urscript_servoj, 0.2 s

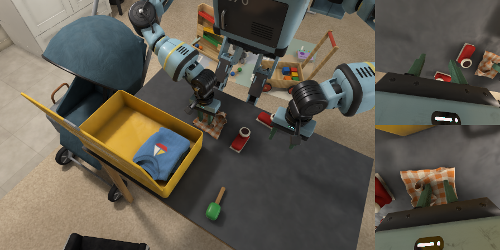R joints 85 12 -104 88 66 -66 83, 403 12 18, 1 10 -99, 1 -99 -10, 31. L joints 100 60 -101 113 -103 74 55, 425 304 142, 1 0 -100, 0 -100 0, 58. Torso joints 460. Base. Camera 927 246 806, -48 -30 -82, -53 85 0
servoj([1.4884, 0.2074, -1.8154, 1.5434, 1.1441, -1.1488, 1.4518]) # right
rq_move(183) # right
servoj([1.7447, 1.0537, -1.7589, 1.9727, -1.7941, 1.2942, 0.9624]) # left
rq_move(120) # left
set_torso([0.460])
set_base([0.000, 0.000, 0.0000])

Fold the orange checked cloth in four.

servoj([1.4834, 0.1923, -1.8160, 1.5264, 1.1439, -1.1489, 1.4498]) # right
rq_move(168) # right
servoj([1.7459, 1.0536, -1.7583, 1.9723, -1.7932, 1.2949, 0.9621]) # left
